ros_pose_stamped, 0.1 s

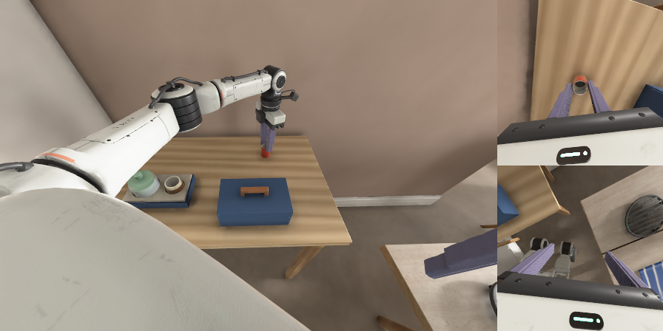R 330 -229 217, 0 0 -100, 0 -100 0, 128. L 632 257 56, 0 0 -100, -57 -82 0, 39. Base. Head 31 46. Camera 138 42 495, 59 36 -73, 52 -85 0
right_pose: {position: {x: 0.3303, y: -0.2294, z: 0.2173}, orientation: {x: -1.000, y: 0.000, z: 0.000, w: 0.001}}
right_gripper: {position: 0.1280}
left_pose: {position: {x: 0.6316, y: 0.2572, z: 0.0557}, orientation: {x: 0.955, y: -0.296, z: 0.000, w: 0.001}}
left_gripper: {position: 0.0395}
base: {forward: 0.0000, left: 0.0000, turn_left: 0.000}
head: {pan: 0.549, tilt: 0.811}

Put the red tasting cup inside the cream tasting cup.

right_pose: {position: {x: 0.3301, y: -0.2297, z: 0.2171}, orientation: {x: -1.000, y: 0.000, z: 0.000, w: 0.001}}
left_pose: {position: {x: 0.6296, y: 0.2584, z: 0.0592}, orientation: {x: 0.955, y: -0.296, z: 0.001, w: 0.000}}
left_gripper: {position: 0.0346}
base: {forward: 0.0000, left: -0.0001, turn_left: 0.000}
